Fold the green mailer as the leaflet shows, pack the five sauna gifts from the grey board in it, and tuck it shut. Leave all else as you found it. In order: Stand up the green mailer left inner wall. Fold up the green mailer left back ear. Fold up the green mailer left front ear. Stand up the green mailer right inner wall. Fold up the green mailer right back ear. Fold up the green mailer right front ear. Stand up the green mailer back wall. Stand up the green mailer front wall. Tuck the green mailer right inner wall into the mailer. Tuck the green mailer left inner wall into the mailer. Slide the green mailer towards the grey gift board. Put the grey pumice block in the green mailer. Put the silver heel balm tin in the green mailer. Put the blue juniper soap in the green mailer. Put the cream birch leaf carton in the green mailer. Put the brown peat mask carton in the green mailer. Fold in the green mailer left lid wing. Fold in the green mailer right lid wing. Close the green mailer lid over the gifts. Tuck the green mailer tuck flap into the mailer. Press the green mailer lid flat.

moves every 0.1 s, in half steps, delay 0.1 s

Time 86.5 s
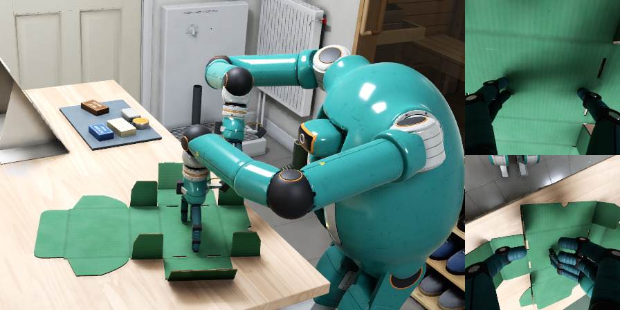C527 R508705621495595468516469406044t500469630i512530631m488529631e502669711 L490723588499600502518502402109t500565644i512439647m488440647e536663529

R541500506471498498500t500494507i500512513m500512513 L503530501
R550500509463498497500t500489513i500508512m500509512 L503532501
R548500508463496497500t500489513i500505509
R538502505468496499500i500504505m500504505e548548555
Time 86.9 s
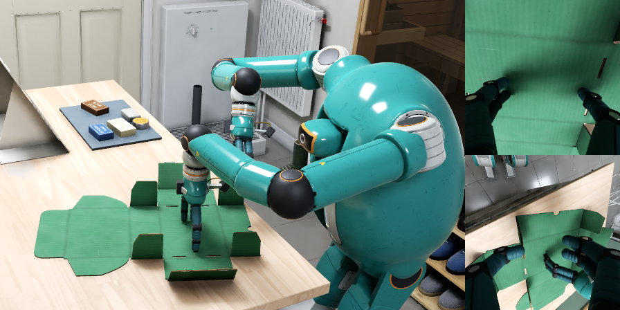C527 R514704622496589455517456412055t500465633i512537638m488537638e507674721 L490723588499600502518502402109t500565644i512439647m488440647e536663529

R525500499477496500500t500495504m500503503e551600511
R511500500487498499500t500499501i500503502e559648463
R499502503t500501499e545606460
Re517536483
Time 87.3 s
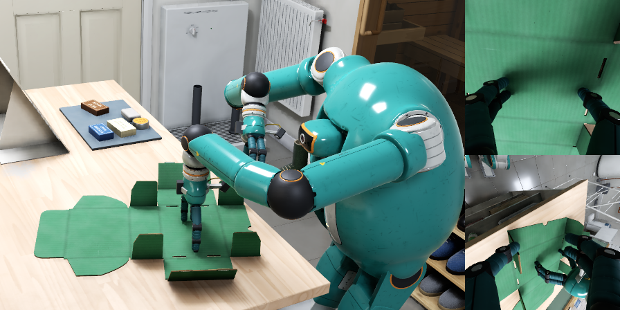C527 R523704622499577437519438424071t500455645i512543645m488543645e519695724 L490723588499600502518502402109t500566644i512439647m488440647e536663529

Rt500501499
hold
R497500497500500500500e503516486
R498494490496496506500e529574436
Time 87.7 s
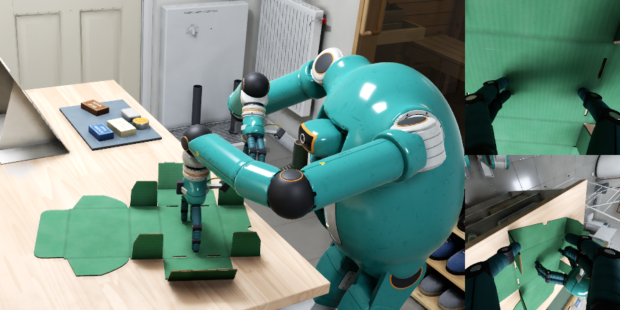C527 R522704622499577437519438424070t500456644i512543645m488543645e521700722 L490723588499600502518502402109t500566644i512439647m488440647e536663529

R498492488492496507500e567624383
R496502501494502500500e600628356
R499512513497506493500e599592371
R502512510e556542428
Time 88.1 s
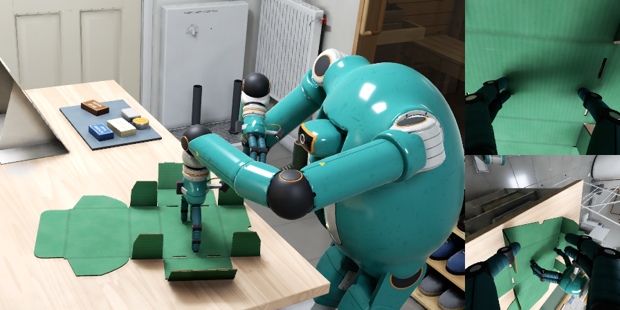C527 R523703621498574433521435427070t500456644i512543645m488543645e535721701 L490723588499600502518502402109t500566644i512439647m488440647e536663529

Re515510477
R496502501502500499500
hold
hold
